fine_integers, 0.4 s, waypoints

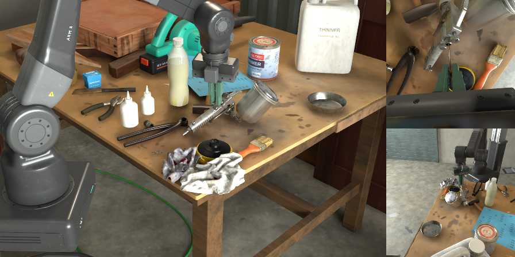R 484 233 114, 4 12 -99, 95 -32 0, 5. Camera 446 -974 718, -2 87 -50, 100 2 0
48433,23259,11380,-24918,-17849,-1601,533

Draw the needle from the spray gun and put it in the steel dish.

47565,20788,12727,-24923,-17854,-1586,0
